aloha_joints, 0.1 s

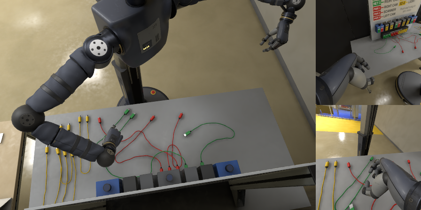R joints 63 86 -103 107 -65 78 87, 210 -397 111, -40 -14 -91, -34 94 0, 14, tips 17 26 106, 18 68 107, 6 43 74, -10 40 66, -22 40 59. L joints 44 73 -34 71 119 -88 -36, 473 463 296, -29 -37 -88, -79 62 0, 15, tips 15 -25 124, 15 -68 125, 7 -43 74, -10 -40 66, -22 -39 60. Torso joints 853. Base. Camera 576 -414 1108, -28 29 -91, 71 71 1
[0.770, 1.279, -0.586, 1.231, 2.081, -1.534, -0.637, 0.16, 0.015, -0.025, 0.124, 0.015, -0.068, 0.125, 0.007, -0.043, 0.074, -0.010, -0.040, 0.066, -0.022, -0.039, 0.060, 1.106, 1.502, -1.789, 1.859, -1.130, 1.359, 1.512, 0.15, 0.017, 0.026, 0.106, 0.018, 0.068, 0.107, 0.006, 0.043, 0.074, -0.010, 0.040, 0.066, -0.022, 0.040, 0.059, 0.853, 0.000, 0.000, 0.000]

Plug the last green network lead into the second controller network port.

[0.773, 1.276, -0.587, 1.232, 2.077, -1.534, -0.633, 0.16, 0.015, -0.024, 0.124, 0.015, -0.068, 0.125, 0.007, -0.043, 0.074, -0.010, -0.040, 0.066, -0.021, -0.039, 0.060, 1.105, 1.505, -1.789, 1.861, -1.130, 1.358, 1.510, 0.15, 0.017, 0.026, 0.106, 0.017, 0.068, 0.107, 0.006, 0.043, 0.074, -0.010, 0.040, 0.066, -0.021, 0.040, 0.059, 0.853, 0.000, 0.000, -0.076]
